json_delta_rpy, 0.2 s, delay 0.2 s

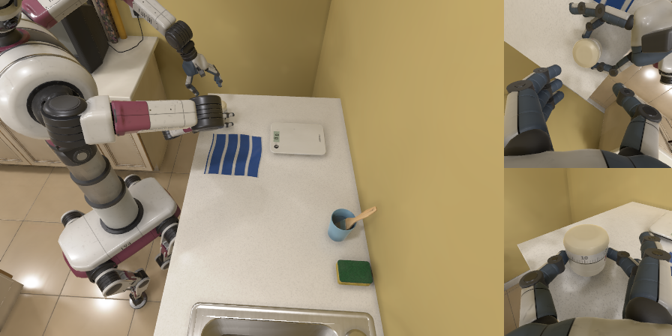R 564 -104 955, 97 2 -23, 5 -99 11, 54, tips 0 -38 145, 23 81 144, 0 34 146, -23 78 145. L 554 -56 1063, 25 -15 -95, -91 28 -29, 79, tips 0 49 145, 23 -48 147, 0 -48 147, -23 -47 146. Camera 20 -925 1834, 41 45 -79, 75 -67 0

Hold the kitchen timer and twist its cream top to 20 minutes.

{"right": {"position": {"x": -13.7, "y": -44.2, "z": 6.7}, "rotation": {"roll": -0.3, "pitch": -0.2, "yaw": 1.4}, "grip": 0.31}, "left": {"position": {"x": -1.2, "y": 1.7, "z": 3.2}, "rotation": {"roll": -0.2, "pitch": -0.8, "yaw": 0.1}}}
